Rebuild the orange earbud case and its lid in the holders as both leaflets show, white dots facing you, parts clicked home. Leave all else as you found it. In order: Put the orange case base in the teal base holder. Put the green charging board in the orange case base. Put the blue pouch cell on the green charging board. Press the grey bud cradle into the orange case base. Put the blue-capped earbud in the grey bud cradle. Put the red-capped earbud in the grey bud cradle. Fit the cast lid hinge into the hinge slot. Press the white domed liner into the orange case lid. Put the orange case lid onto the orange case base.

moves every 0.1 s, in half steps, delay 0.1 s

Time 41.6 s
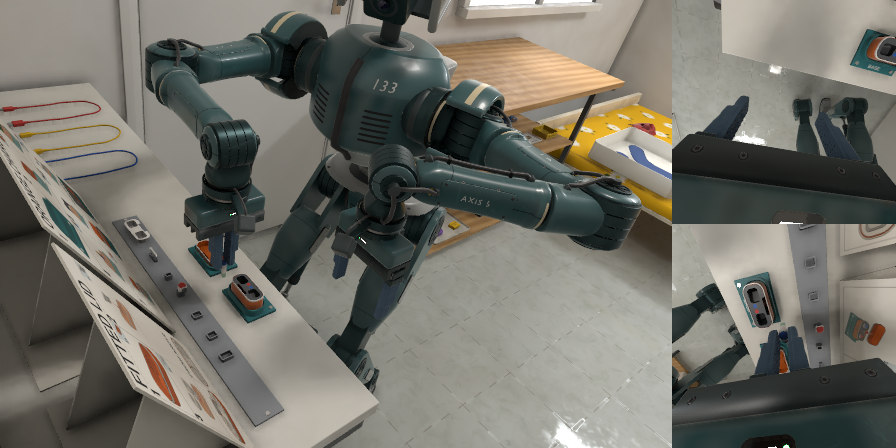C536 R485641410499600501423500437012e450591473 L535636398500600500437500578088e610585399

R548510485
R524516491
R508514498
hold
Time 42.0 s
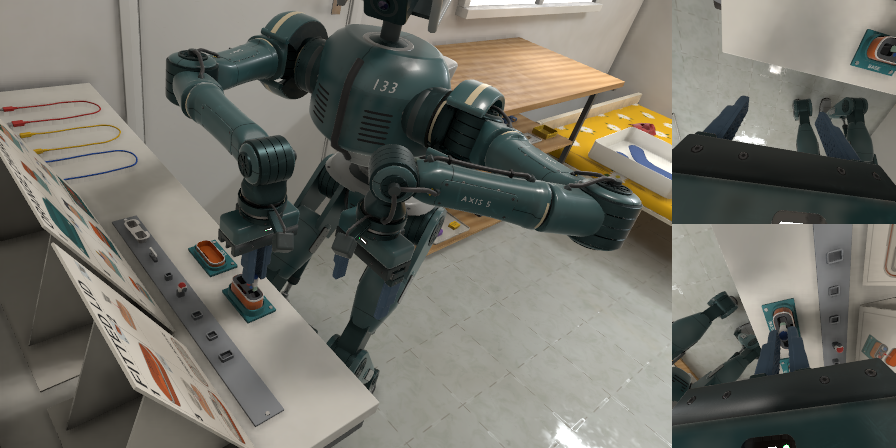C536 R493643407499600502423500437012e456591470 L535636398500600500437500578088e610585399

hold
hold
R500506498500500502500
R500514498
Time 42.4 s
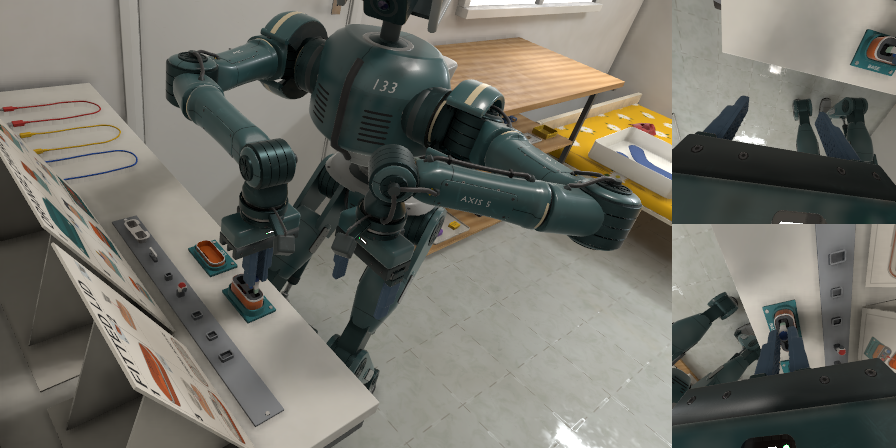C536 R494644407498600502423500437012e456592470 L535636398500600500437500578088e610585399

R502518498
R502516496
R502516498
R500516500
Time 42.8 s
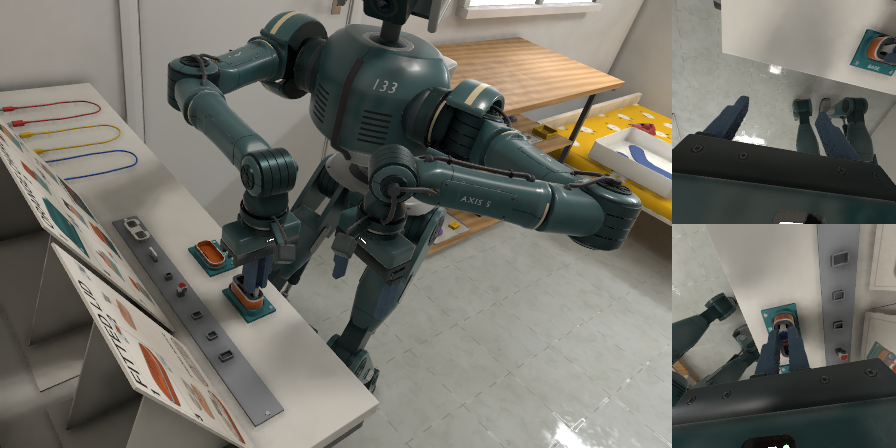C536 R494648406498600502423500437012e457594470 L535636398500600500437500578088e610585399

R498518502
R498518500
R500512500
R500504500
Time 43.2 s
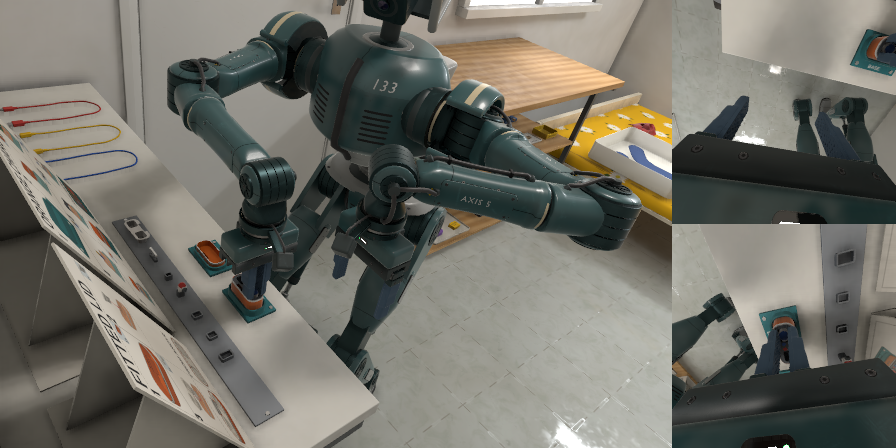C536 R494651407498600502423500437012e456595470 L535636398500600500437500578088e610585399

hold
hold
R500502500500500500510
R500502500500500500507
hold
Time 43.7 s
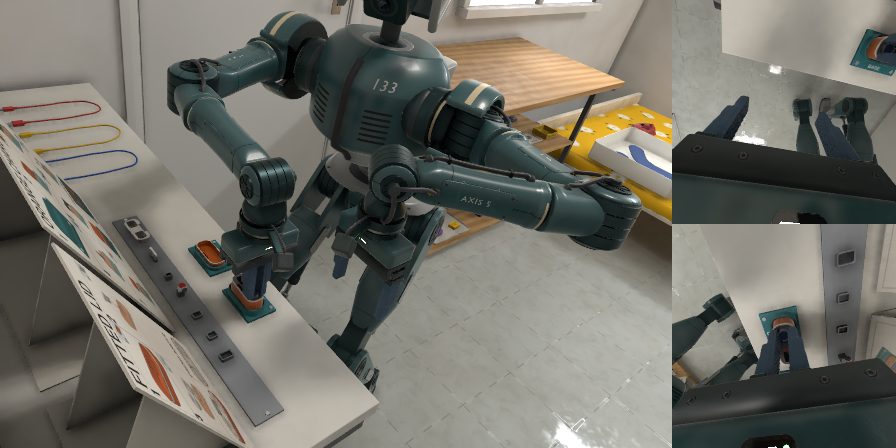C536 R494651407498600502423499437017e456595470 L535636398500600500437500578088e610585399

hold
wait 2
R500484500
R494468500
R476468501
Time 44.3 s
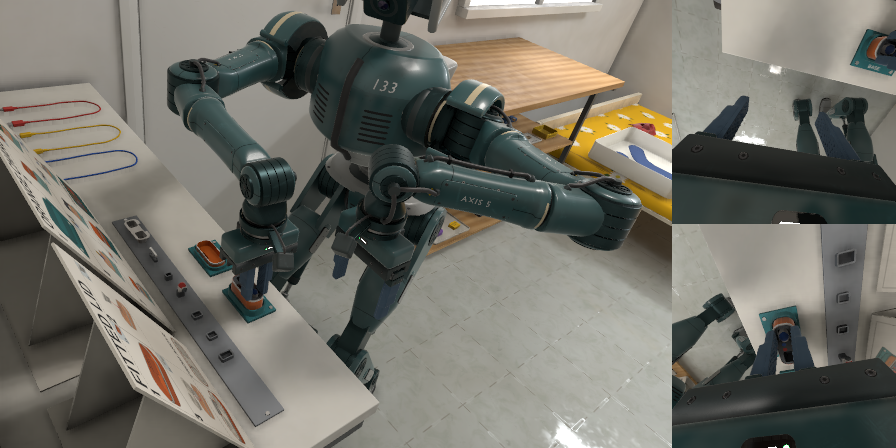C536 R494649407498600502423499437019e456594470 L535636398500600500437500578088e610585399

R452480503500500498509
R422492504498500498500
R400498504498500498500
R396502505498500498500
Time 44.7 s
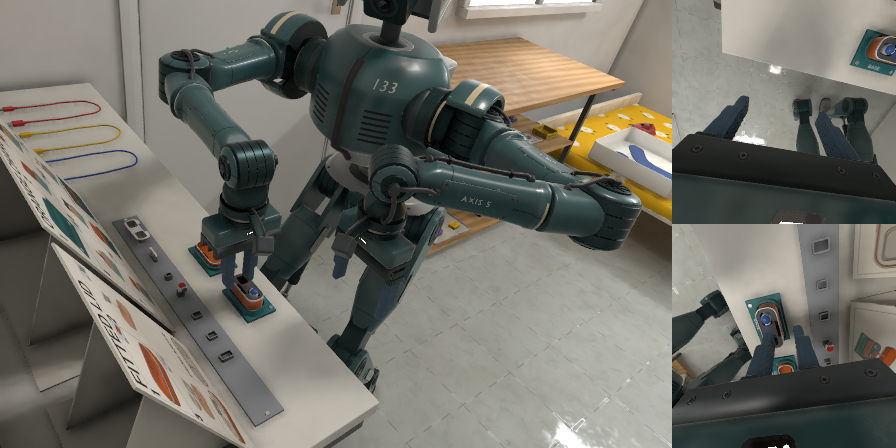C536 R484645407499600501423500437028e451592473 L535636398500600500437500578088e610585399

R408504504
R440512503
R470520503
R490516500
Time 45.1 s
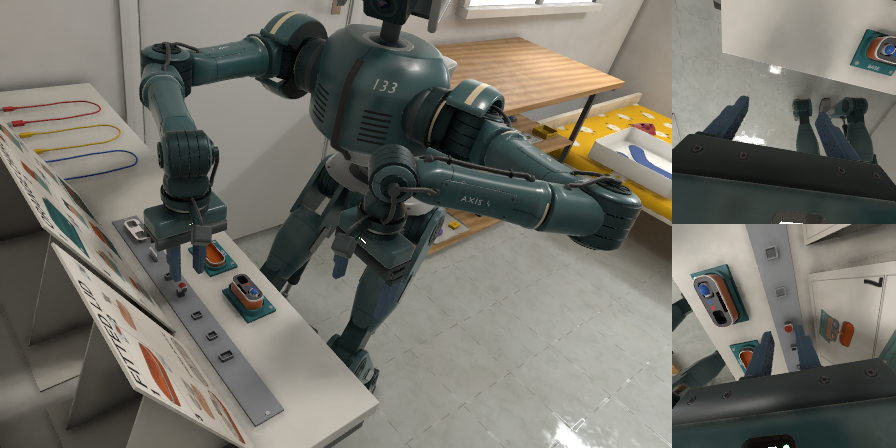C536 R466646408500600500423500437028e442593479 L535636398500600500437500578088e610585399

R496506500498500500500
hold
hold
hold
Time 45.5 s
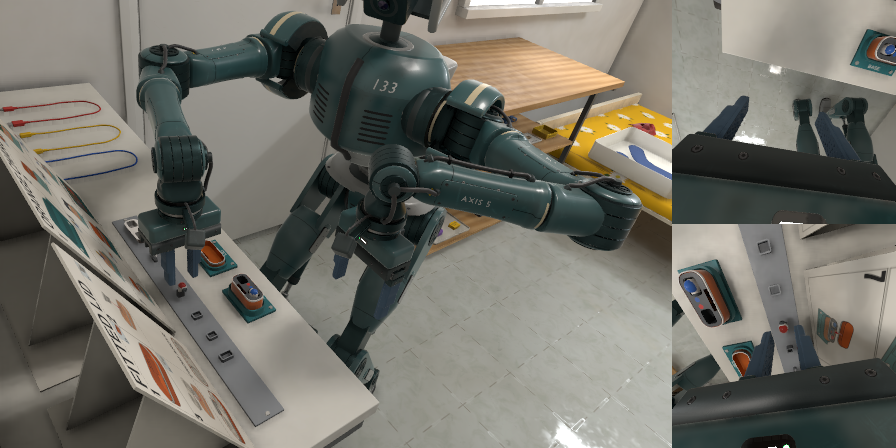C536 R464648408500600500423500437028e441594480 L535636398500600500437500578088e610585399

hold
hold
R502500500
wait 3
R500512500
R500522500
R500526500
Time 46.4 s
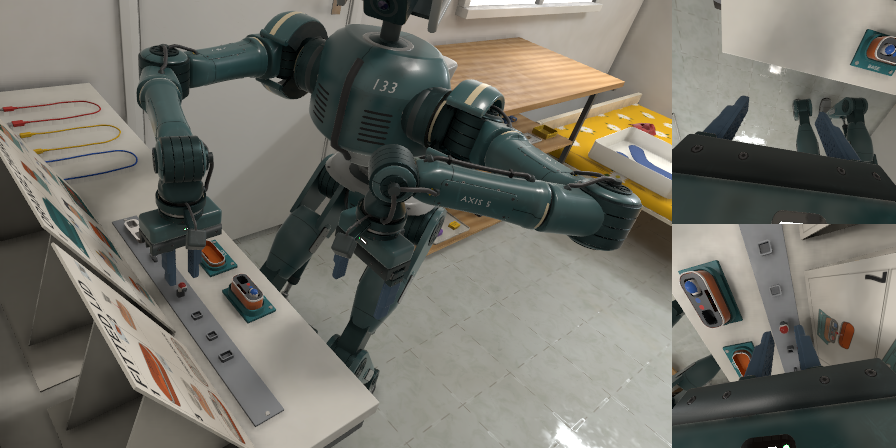C536 R465650408500600500423500437028e441596480 L535636398500600500437500578088e610585399

R500522500
R500514500
hold
hold
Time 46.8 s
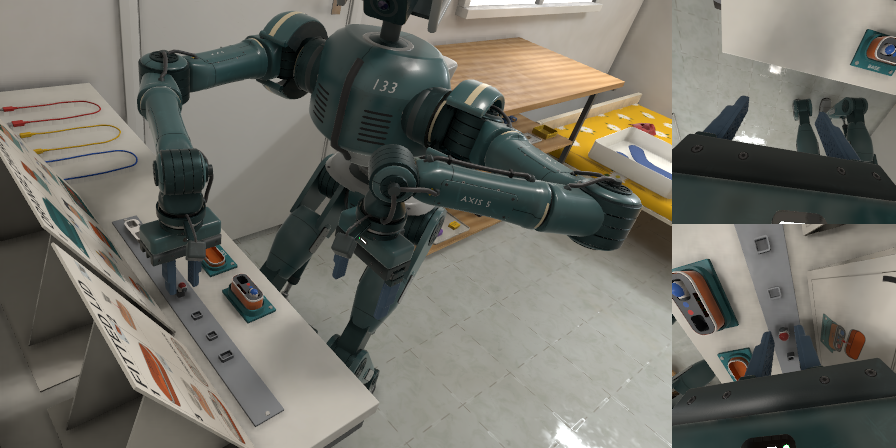C536 R465654408500600500423500437028e442597480 L535636398500600500437500578088e610585399

R500500500500500500472
hold
hold
hold
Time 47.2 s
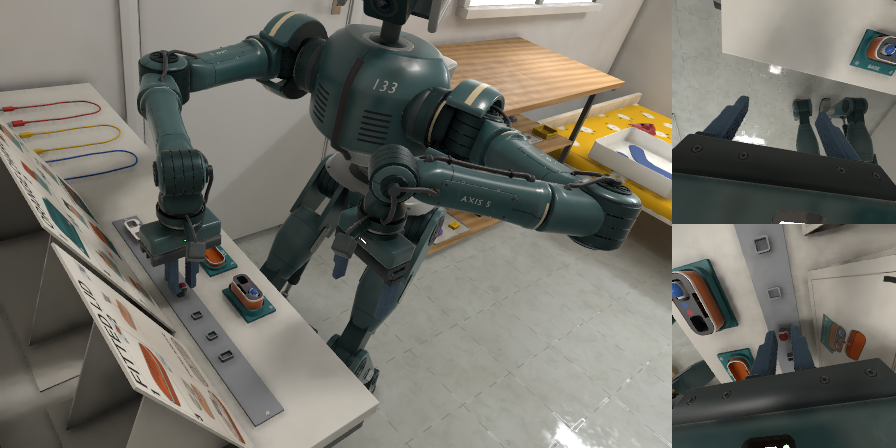C536 R465654408500600500423500437013e442597480 L535636398500600500437500578088e610585399

hold
hold
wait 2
R500476500
R502454502
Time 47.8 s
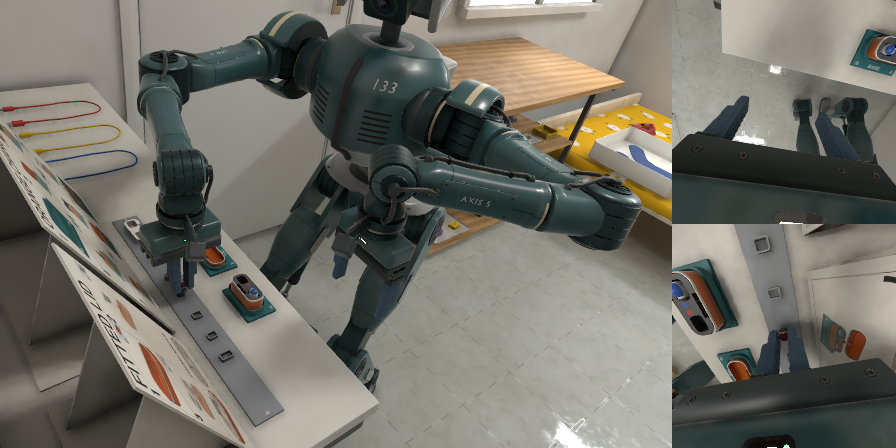C536 R465652408500600500423500437012e442596480 L535636398500600500437500578088e610585399

R508444502
R520450506
R550464511498500498500
R578482518
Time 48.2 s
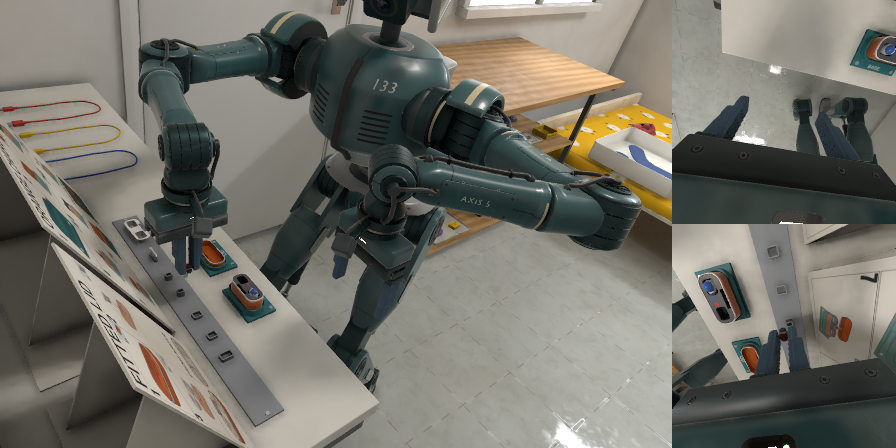C536 R470642410500600499423499437012e442591480 L535636398500600500437500578088e610585399

R591494520
R587500520
R560510515500500498500
R532516507
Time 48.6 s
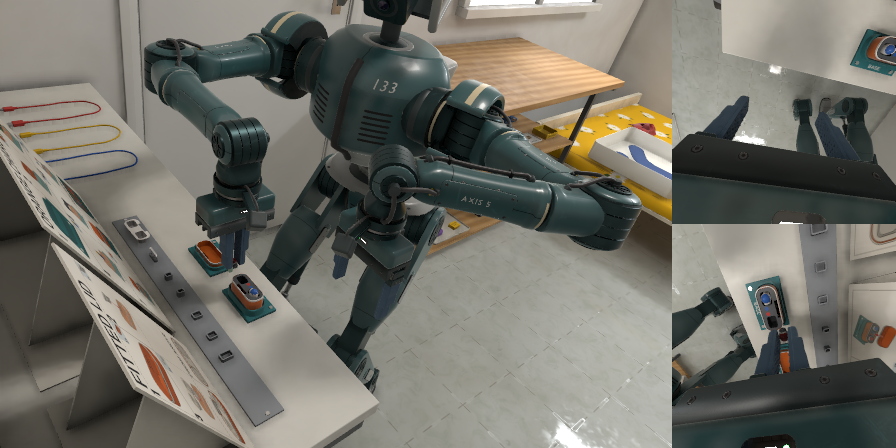C536 R487642413500600498423499437012e445591477 L535636398500600500437500578088e610585399

R512514504
hold
hold
hold
hold
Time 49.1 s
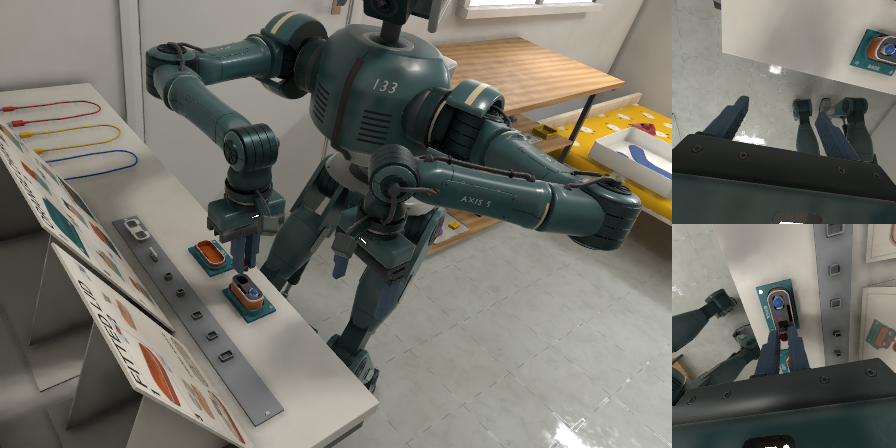C536 R488644414501600498423500437012e445592477 L535636398500600500437500578088e610585399

R500508500500502500500
R500516502
R498520504
R498518504
R498516502
